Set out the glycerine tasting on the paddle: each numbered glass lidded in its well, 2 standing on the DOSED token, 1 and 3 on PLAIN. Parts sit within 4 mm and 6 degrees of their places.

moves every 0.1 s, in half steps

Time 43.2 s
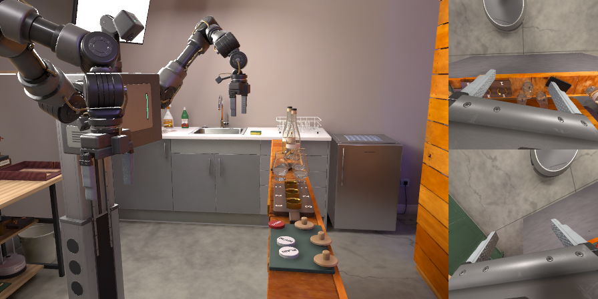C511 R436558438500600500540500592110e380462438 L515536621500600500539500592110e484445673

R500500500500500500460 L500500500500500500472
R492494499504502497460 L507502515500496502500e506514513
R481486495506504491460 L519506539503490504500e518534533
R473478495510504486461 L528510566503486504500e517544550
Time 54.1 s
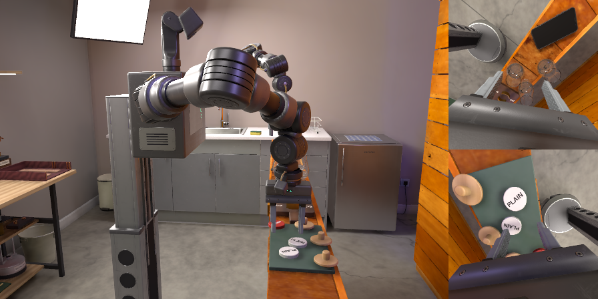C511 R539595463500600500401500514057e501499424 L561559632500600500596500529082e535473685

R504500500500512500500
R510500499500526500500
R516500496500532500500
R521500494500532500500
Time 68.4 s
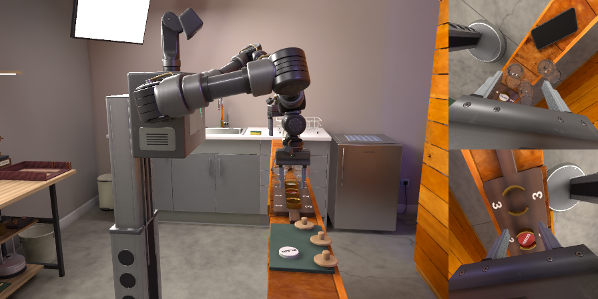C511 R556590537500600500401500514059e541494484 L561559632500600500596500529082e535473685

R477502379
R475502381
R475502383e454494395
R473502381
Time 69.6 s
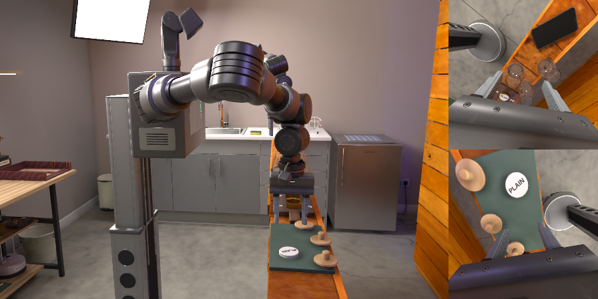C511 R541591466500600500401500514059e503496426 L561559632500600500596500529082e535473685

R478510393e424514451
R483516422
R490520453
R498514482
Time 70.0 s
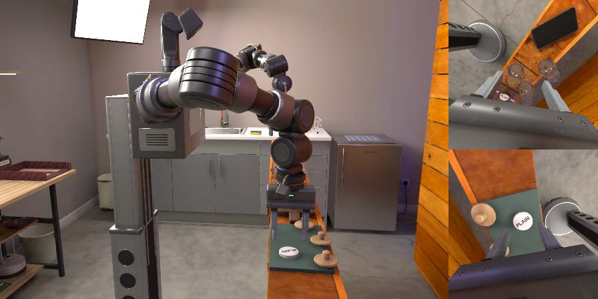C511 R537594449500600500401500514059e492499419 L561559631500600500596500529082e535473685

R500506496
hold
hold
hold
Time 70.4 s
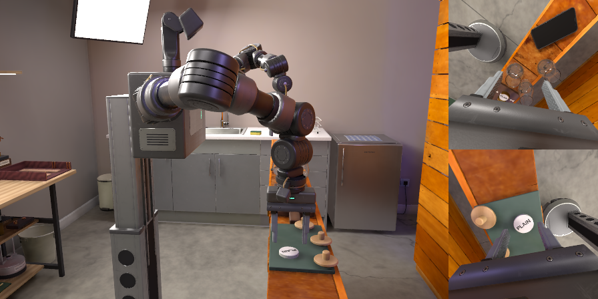C511 R538595449500600500401500514059e492499419 L561559632500600500596500529082e535473685

R498516500
R498530500
R498538500e506534499
R500534500e502534496
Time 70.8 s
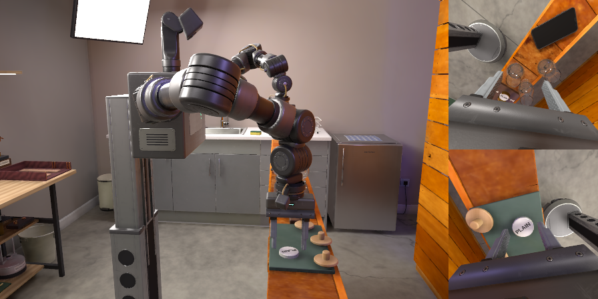C511 R537600449500600500401500514059e493503418 L561559632500600500596500529082e535473685

R500524500e502522498
R500512500
hold
hold
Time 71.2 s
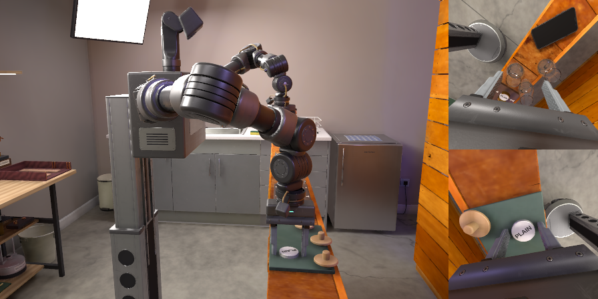C511 R537603448500600500401500514059e493505418 L561559631500600500596500529082e535473685

R500500500500500500460
R500500500500500500460
R500500500500500500460
R500500500500500500490
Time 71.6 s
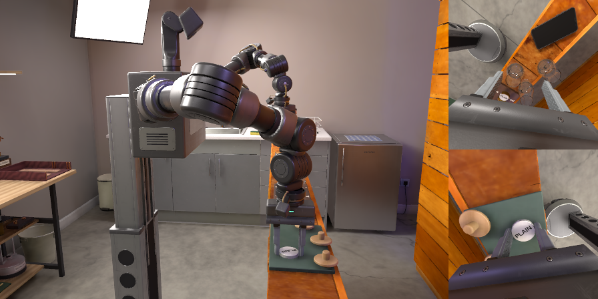C511 R537603449500600500401500514045e493505418 L561559631500600500596500529082e535473685

R500498500500500500490 L500500500500500500503
R500484500500500500490 L502500500
R501468506 L506502503
R507452533 L510504505
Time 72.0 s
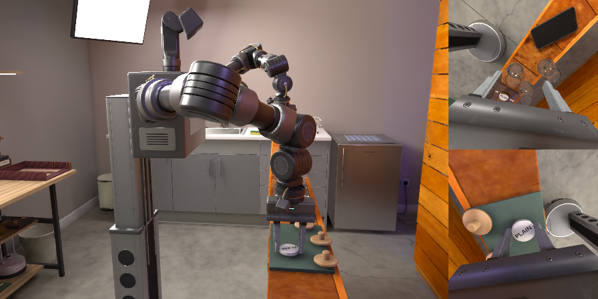C511 R538600449500600500401500514045e493504418 L561559631500600500596500529085e535473684

R512448563 L516506505
R519460592 L523510508
R526478609e576476551 L529512511
R527490615e585480562 L537514512
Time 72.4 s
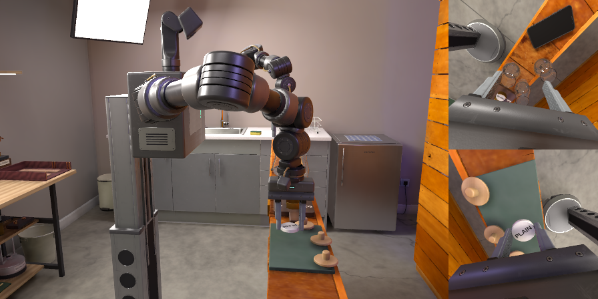C511 R541593465500600500401500514045e503499425 L565561633500600500596500529085e536474684

R527494615e584486568 L541516510
R525494615e581492574 L543518510
R525496615e577492578 L543518512
R525496615e574494585 L543520512
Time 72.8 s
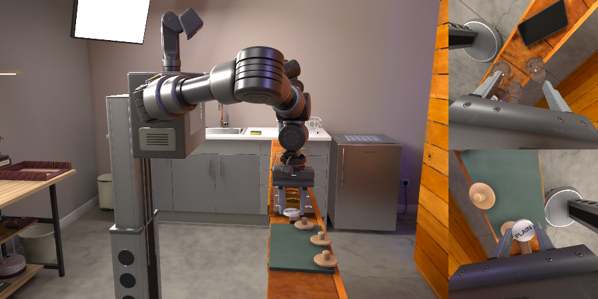C511 R546591488500600500401500514045e520497440 L574565635499600500596501529085e539477682

R525496615e568496587 L541522512
R528496613e563498594 L533522511
R526496613e557496598 L527522509
R526500609 L518520504
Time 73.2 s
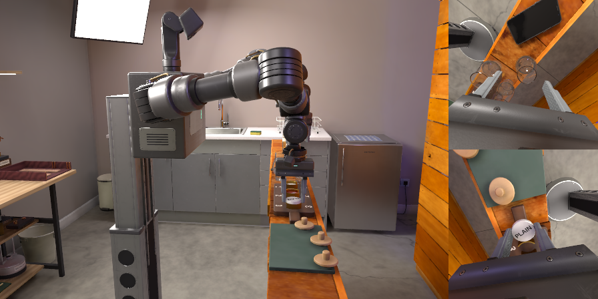C511 R552591510499600500401499514045e533496459 L581569637499600500596501529085e542480680

R522504603 L510518501
R515512574 L504512500
R508518543 L500508500
R504514516
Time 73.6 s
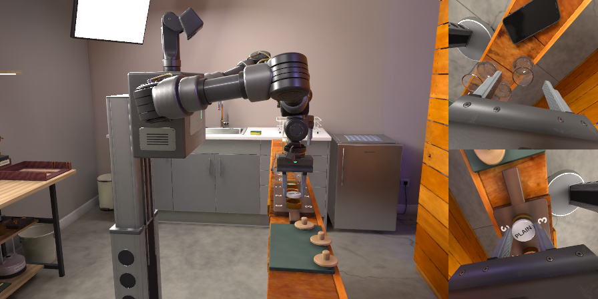C511 R555593526500600499401500514045e539498473 L583572638500600500596500529085e543482680

hold
hold
L500500500
hold
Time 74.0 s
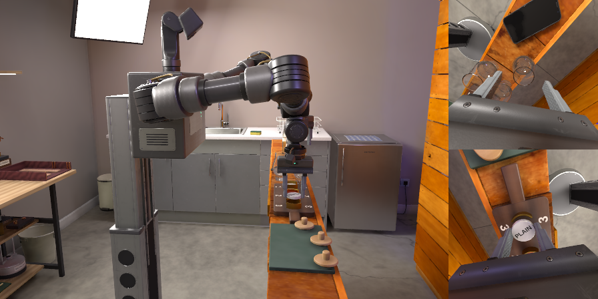C511 R555594527500600500401500514045e540499474 L582572637500600500596500529085e543482680

R500504502 L500514502
R498514500 L500538500
R498522498 L500564500
R500528498 L502582500
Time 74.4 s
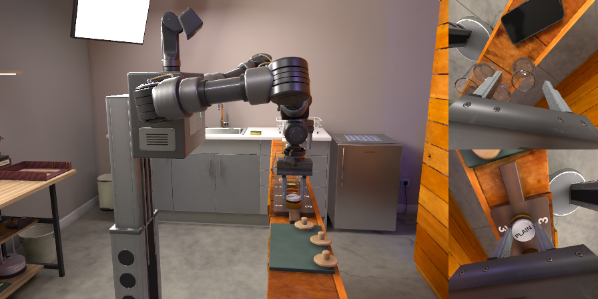C511 R555596527500600500401500514045e540501474 L582579638500600500596500529085e545486680

R502528500 L502584500
R500526502 L500572500e516558500
R500518500 L498550500
R498510500 L498526500
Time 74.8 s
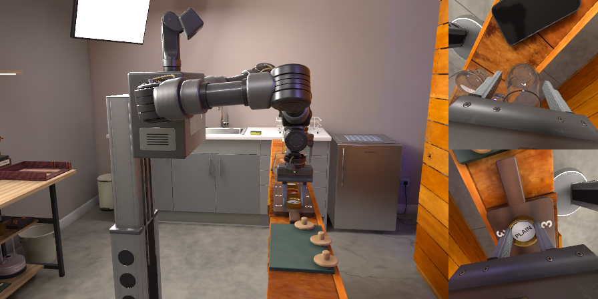C511 R555601527500600500401500514045e541505475 L583593638499600500596501529085e548496679

hold
hold
R498500500500500500514 L500500500502500500460
L500500500502500500460
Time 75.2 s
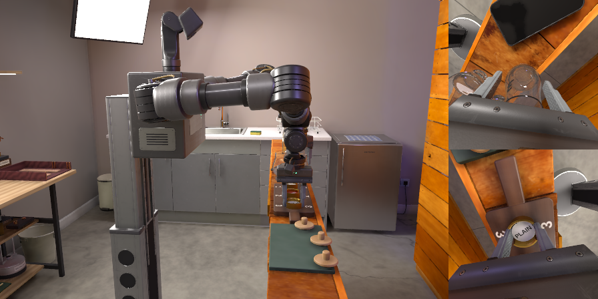C511 R555601527500600500401500514045e541505475 L583594638500600500596500529085e548497679

R500500500 L500500500500500500460
L500500500500500500460
L500500500500500500490
L498500500500500500490
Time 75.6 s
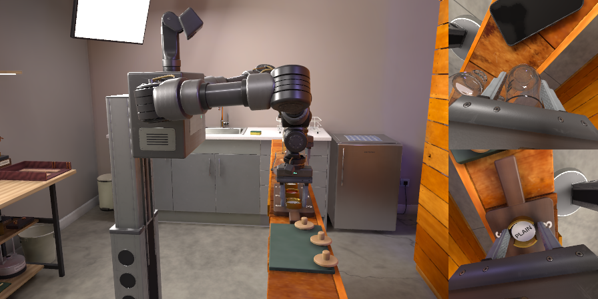C511 R555601527500600500401500514059e541505475 L583594638500600500596500529068e548497679

R500498500 L498496500500500500490
R500486500 L500486500
R500468496 L500470500
R498448474 L498442496
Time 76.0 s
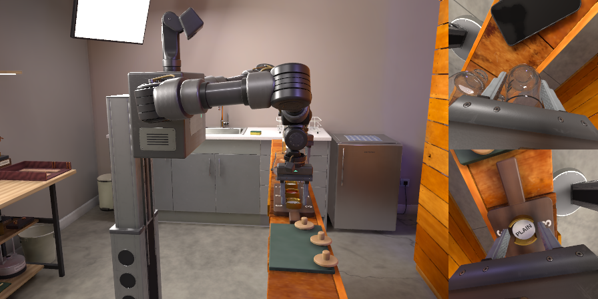C511 R555599527500600500401500514059e540503474 L583592638499600500596500529068e548496679

R499438448500500500475e474448451 L497412492
R500452416e463458424 L496392484
R500476394e456480411 L492386477
R499494381e451494407 L490396457500500500500e487424473
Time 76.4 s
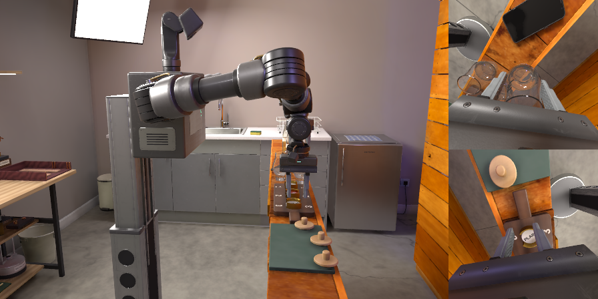C511 R555590512500600500401500514034e534496461 L582573635500600500596500529068e545485679

R501498380e446494411 L486412436e492422453
R503498382e444496416 L480446412e508444438
R501498382e443500422 L474476395e523474430
R501498382e440500428 L470496387e529490422
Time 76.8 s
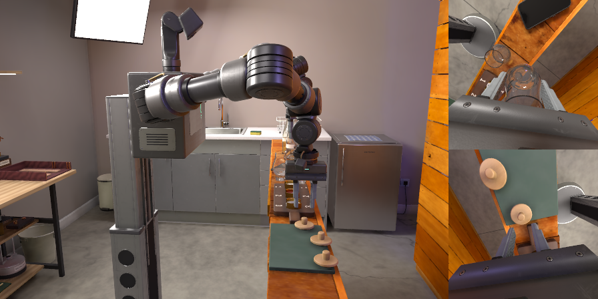C511 R556589489500600500401500514034e523495444 L578561619500600500596500529068e546474668

R503498382e440500436 L471500385e528490416
R501498384e443502442 L471500385
R501498384e445500449 L471498385
R501498384 L471502385
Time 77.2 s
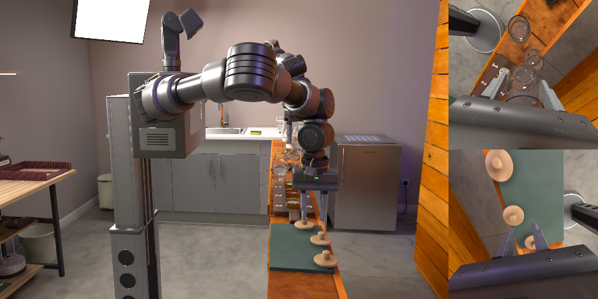C511 R556589465500600500401500514034e511496432 L573561596500600501596500529068e551472651

R501498384 L472506387
R501500388 L472514389
R502506396 L472524389
R501514426 L472530391e506518396
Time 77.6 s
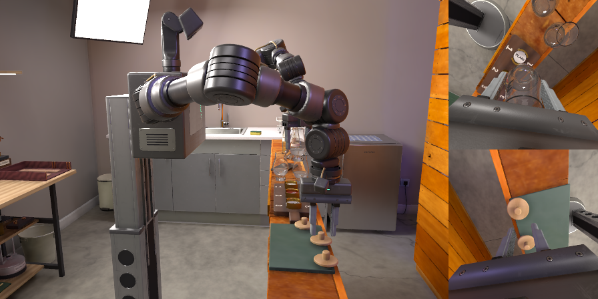C511 R556589442500600500401500514034e503497425 L567564574500600501596500529068e554475630

R500518456 L472532391
R500514482 L472532391
L472532391
L472532393
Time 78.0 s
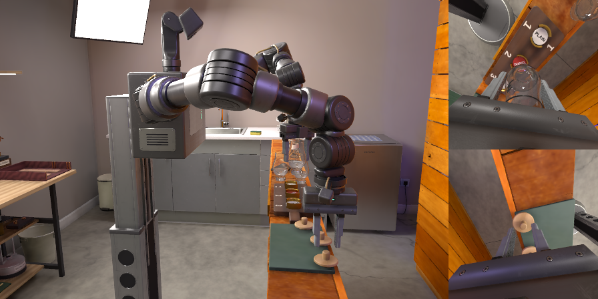C511 R556592436500600500401500514034e502499424 L562571552499600501596500529068e553480609

L472532393
L473536399e471532401
L478536412
L485534442
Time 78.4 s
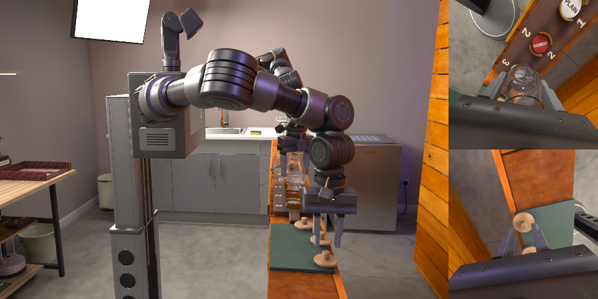C511 R556592436500600500401500514034e502499424 L556578531499600501596500529068e548487589

L493526469
L499514492
hold
R500498502
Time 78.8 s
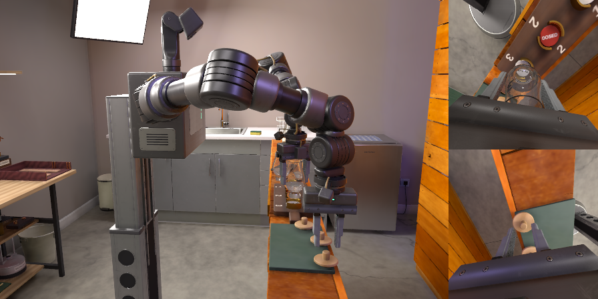C511 R557592437500600500401500514034e502499424 L556582527500600500596500529068e547490585

hold
hold
L500500500
R500502500
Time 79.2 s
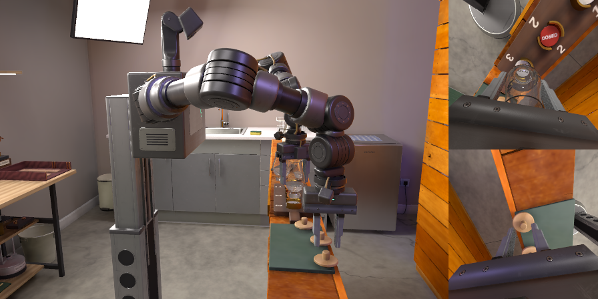C511 R556592436500600500401500514034e502499424 L555582527500600500596500529068e547490585

R500514502 L500512502
R498530500 L500522500
R500536500 L498528498
R500536500 L498526498
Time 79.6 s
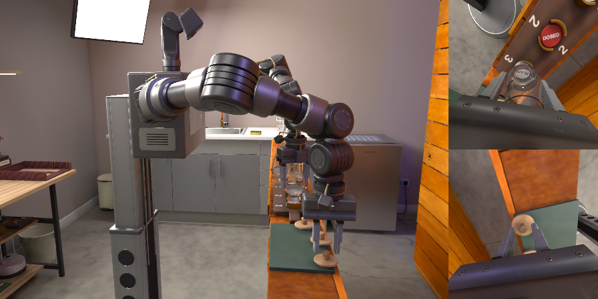C511 R556597436500600500401500514034e503502424 L555586527500600500596500529068e547493584

R500524500 L500518500
hold
R500500502
hold
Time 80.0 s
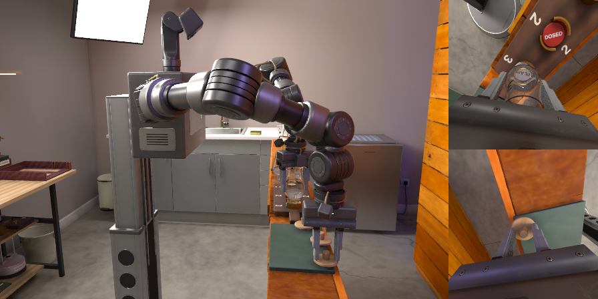C511 R556600436500600500401500514034e503503424 L556588527500600500596500529068e548495584

R500500500500500500466 L500502502500500500516
R500500500
L500502500
hold
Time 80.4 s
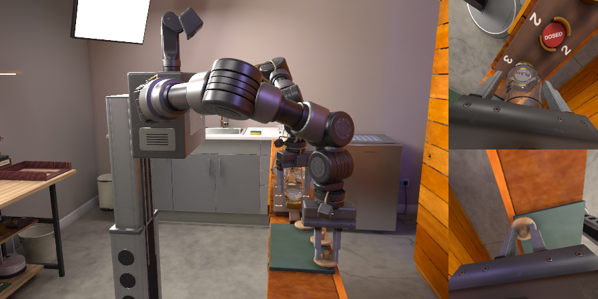C511 R556600436500600500401500514020e503504424 L556588527500600500596500529084e548495584

hold
hold
R500492500 L500492500
R500480500e496484500 L500476500
